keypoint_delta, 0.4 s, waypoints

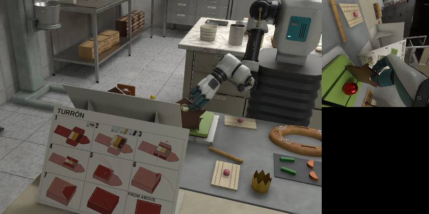R 157 590 1160, -62 77 15, -27 -3 -96, 3, tips 15 39 124, 24 56 125, 6 56 125, -10 43 56, -22 42 51. Base. Camera 730, 2 46 89, 100 -5 0

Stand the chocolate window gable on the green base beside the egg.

R503508500494496496496496504t502518493i498491497m499489494r500500500l500500500 B500500500
